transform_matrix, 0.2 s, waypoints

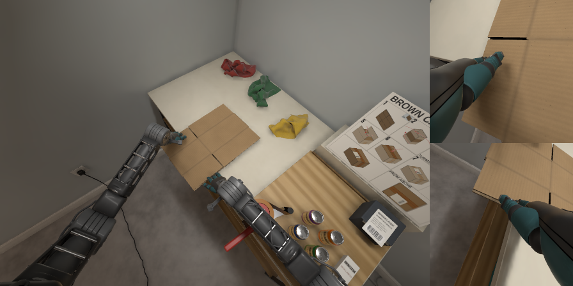R 372 13 828, -25 -19 -95, 76 56 -32, 25, tips 56 104 74, 27 144 97, 3 144 111, -17 145 98. L 553 269 825, -31 -3 -95, -95 -8 32, 32, tips 55 -104 74, 26 -145 95, 1 -156 98, -17 -145 97. Base. Head 10 62. Camera 224 11 1598, 46 8 -88, 17 -98 0
right matrix: -0.593 0.765 -0.253 0.372 0.806 0.561 -0.190 0.013 -0.003 -0.317 -0.949 0.828; gripper: 0.025; thumb: 0.056 0.104 0.074; index: 0.027 0.144 0.097; middle: 0.003 0.144 0.111; ring: -0.017 0.145 0.098
left matrix: 0.085 -0.945 -0.315 0.553 -0.996 -0.081 -0.027 0.269 0.000 0.316 -0.949 0.825; gripper: 0.032; thumb: 0.055 -0.104 0.074; index: 0.026 -0.145 0.095; middle: 0.001 -0.156 0.098; ring: -0.017 -0.145 0.097
base: 0.000 0.000 0.000
head: 0.174 1.082

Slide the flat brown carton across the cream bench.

right matrix: -0.598 0.753 -0.277 0.372 0.802 0.562 -0.204 0.014 0.002 -0.344 -0.939 0.825; gripper: 0.030; thumb: 0.055 0.104 0.074; index: 0.027 0.143 0.098; middle: 0.006 0.155 0.100; ring: -0.018 0.144 0.098
left matrix: 0.069 -0.939 -0.336 0.549 -0.998 -0.064 -0.025 0.267 0.002 0.337 -0.942 0.822; gripper: 0.029; thumb: 0.055 -0.104 0.075; index: 0.030 -0.143 0.095; middle: 0.007 -0.152 0.103
